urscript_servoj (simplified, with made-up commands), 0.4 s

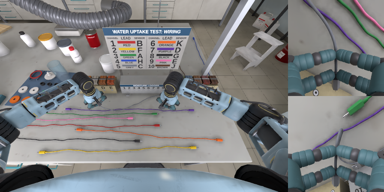R joints 49 35 -70 101 52 -91 5, 451 -132 61, 7 -5 -100, 59 81 0, 0, tips 19 -6 109, 19 7 109, -19 8 109, -19 -9 109. L joints 43 52 -63 94 57 -80 -10, 478 286 33, 7 6 -100, -66 75 0, 0, tips 19 7 109, 19 -7 109, -19 -9 109, -19 8 109. Torso joints 855. Base. Head 0 56. Camera 125 1 642, 55 0 -83, 0 -100 0
right: servoj([0.8550, 0.6113, -1.2154, 1.7599, 0.9042, -1.5874, 0.0936])
right: rq_move(255)
right: set_thumb([0.019, -0.006, 0.109])
right: set_index([0.019, 0.007, 0.109])
right: set_middle([-0.019, 0.008, 0.109])
right: set_ring([-0.019, -0.009, 0.109])
left: servoj([0.7551, 0.9073, -1.0917, 1.6487, 0.9928, -1.3903, -0.1691])
left: rq_move(255)
left: set_thumb([0.019, 0.007, 0.109])
left: set_index([0.019, -0.007, 0.109])
left: set_middle([-0.019, -0.009, 0.109])
left: set_ring([-0.019, 0.008, 0.109])
set_torso([0.855])
set_base([0.000, 0.000, 0.0000])
set_head([0.0008, 0.9806])

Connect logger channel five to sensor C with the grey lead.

right: servoj([0.8964, 0.4797, -1.2796, 1.7003, 0.8863, -1.5787, -0.0626])
right: set_thumb([0.019, -0.002, 0.106])
right: set_index([0.019, 0.001, 0.105])
right: set_middle([-0.019, 0.002, 0.105])
right: set_ring([-0.019, -0.003, 0.105])
left: servoj([0.7641, 0.9243, -1.1063, 1.6315, 1.0169, -1.3515, -0.3931])
left: set_thumb([0.019, 0.004, 0.108])
left: set_index([0.019, -0.004, 0.107])
left: set_middle([-0.019, -0.006, 0.107])
left: set_ring([-0.019, 0.005, 0.107])
set_base([0.000, 0.000, 0.0001])
set_head([0.0028, 0.9787])
